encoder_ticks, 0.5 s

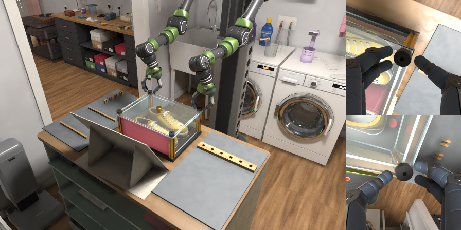R joints -4 40 49 26 -98 72, 686 -161 1035, 9 -20 -98, 39 -89 22, 32, tips 0 -25 145, 12 24 146, -12 24 147. L joints -7 40 49 -26 -97 -72, 687 165 1035, 4 -21 -98, -20 96 -22, 32, tips 0 25 145, 12 -24 146, -12 -24 146. Torso joints 837. Base. Camera 1721 696 1748, -69 -47 -55, -56 83 0
2003,2502,2604,2342,936,2862,32,0,-25,145,12,24,146,-12,24,147,1967,2504,2600,1751,942,1226,32,0,25,145,12,-24,146,-12,-24,146,837,0,0,2048

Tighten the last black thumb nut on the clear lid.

1988,2533,2549,2058,755,2067,33,0,-25,145,12,24,146,-12,24,147,1984,2534,2547,2034,756,2020,33,0,25,145,12,-24,146,-12,-23,146,837,0,0,2048
